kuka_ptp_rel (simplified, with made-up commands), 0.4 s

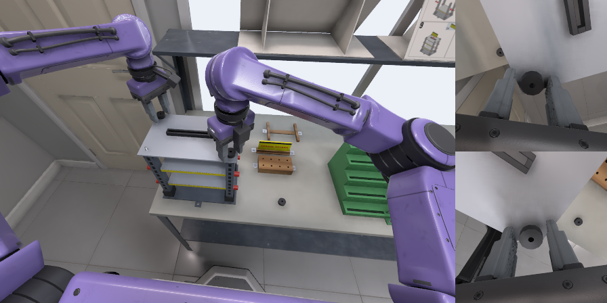R joints 98 14 103 97 -33 -131 -91, 415 29 287, 1 1 -100, 68 -74 0, 39. L joints 141 37 40 87 -21 -97 120, 543 261 289, 0 0 -100, -88 48 0, 40. Torso joints 744. Base. Head 6 52. Camera 125 8 653, 62 6 -78, 10 -99 0

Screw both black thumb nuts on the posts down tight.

R: PTP_REL {A1 0.15, A2 0.00, A3 -0.19, A4 -0.06, A5 -0.06, A6 0.28, A7 0.62}
R: GRIP(0.2)
L: PTP_REL {A1 -0.04, A2 0.29, A3 0.20, A4 0.26, A5 -0.27, A6 -0.06, A7 -0.66}
L: GRIP(0.0)
